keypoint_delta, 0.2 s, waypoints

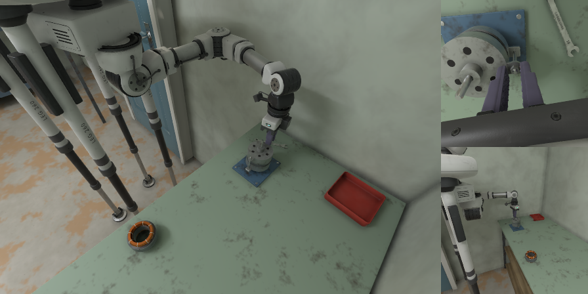R 183 514 509, 1 100 0, 60 0 80, 16. Base. Camera 624, 1 74 68, 100 -1 0

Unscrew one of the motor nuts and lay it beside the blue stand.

R500502501498499500501499498 B500500500
